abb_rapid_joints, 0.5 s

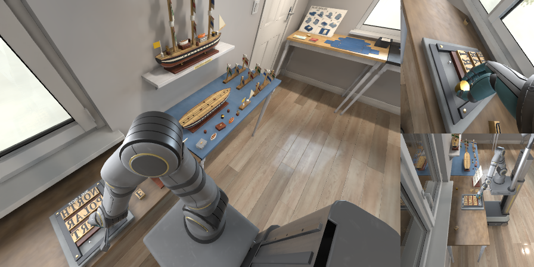R joints -14 14 31 141 49 -16 -43, 325 252 48, 0 1 -100, 84 54 0, 21, tips 12 22 104, 20 56 105, 5 56 105. Torso joints 488. Base. Head -48 50. Camera -10 101 697, 43 -49 -76, -75 -67 0
MoveAbsJ [-13.7,14.4,31.1,141.1,49.1,-16.3,-42.6], vmax, fine, tool0;
g_MoveTo 20.7;
Set_thumb [12.5,22.3,104.4];
Set_index [19.8,55.6,105.1];
Set_middle [5.0,55.5,105.0];
Set_torso [488.4];
Set_base [0.0,0.0,0.0];
Set_head [-48.3,49.5];

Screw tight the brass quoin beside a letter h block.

MoveAbsJ [-30.4,25.5,31.1,125.1,110.5,-54.1,-43.7], vmax, fine, tool0;
g_MoveTo 6.5;
Set_thumb [14.0,35.4,100.6];
Set_index [19.7,52.5,103.9];
Set_middle [5.5,51.1,103.9];
Set_head [-48.2,49.5];
